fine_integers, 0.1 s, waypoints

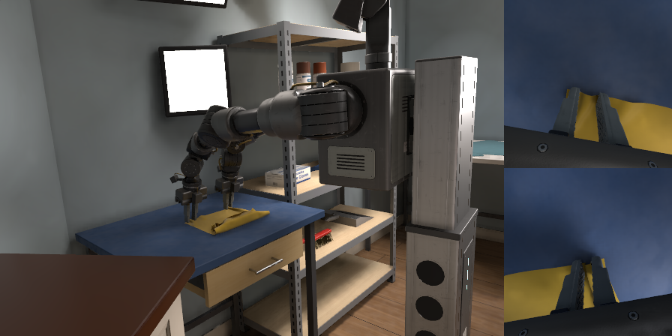R 697 -74 795, 21 -2 -98, -10 -99 0, 11. L 717 108 795, 21 -2 -98, -10 -99 0, 22. Base. Camera -339 987 1234, 63 -75 -19, -77 -63 -6
69722,-7377,79487,31068,-1590,3331,1125,71669,10836,79490,31092,-1581,3278,2214,0,0,0

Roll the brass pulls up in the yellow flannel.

69735,-7059,79166,31101,-1564,3288,525,71661,10675,79172,31074,-1611,3206,737,2,0,0
